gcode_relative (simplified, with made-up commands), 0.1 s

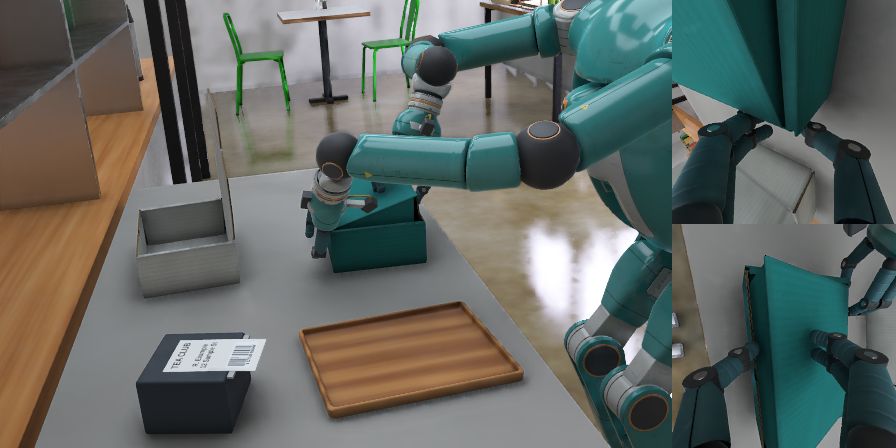R 514 27 109, 39 26 -88, 92 -1 40, 56, tips 0 -36 146, 12 36 146, -12 38 147. L 676 92 53, 18 -57 -80, 12 82 -56, 24, tips 0 21 146, 12 -20 146, -12 -20 147. Base. Camera 731 1331 550, -7 -93 -35, -99 10 -8

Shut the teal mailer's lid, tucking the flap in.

T1 G91 G1 X-1.1 Y0.4 Z-1.1 A-1.5 B3.8 C-0.5 S52.0
T2 G91 G1 X0.0 Y0.0 Z0.0 A0.0 B0.0 C0.0 S23.9
